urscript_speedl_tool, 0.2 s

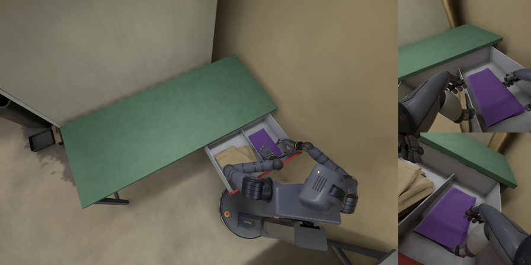R 691 1421 450, -19 96 -18, -48 7 87, 72, tips 15 4 124, 21 90 125, 4 90 125, -12 91 122, -27 92 108. L 538 1321 388, 31 93 18, 48 1 -88, 51, tips 15 -13 124, 21 -80 125, 4 -80 125, -13 -80 121, -28 -83 109. Base. Camera 2183, 1 92 38, 100 -1 0

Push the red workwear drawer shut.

speedl(in_tool([0.005, -0.001, -0.024, -0.04, 0.00, -0.01]), a=5) # right
rq_move(65) # right
set_thumb([0.000, 0.000, 0.000]) # right
set_index([0.000, 0.000, 0.000]) # right
set_middle([0.000, 0.000, 0.000]) # right
set_ring([0.000, 0.000, 0.000]) # right
set_little([0.000, 0.000, 0.000]) # right
speedl(in_tool([0.000, 0.000, 0.000, 0.00, 0.00, 0.00]), a=5) # left
rq_move(119) # left
set_thumb([0.000, 0.000, 0.000]) # left
set_index([0.000, 0.000, 0.000]) # left
set_middle([0.000, 0.000, 0.000]) # left
set_ring([0.000, 0.000, 0.000]) # left
set_little([0.000, 0.000, 0.000]) # left
set_base([0.000, 0.000, 0.00])
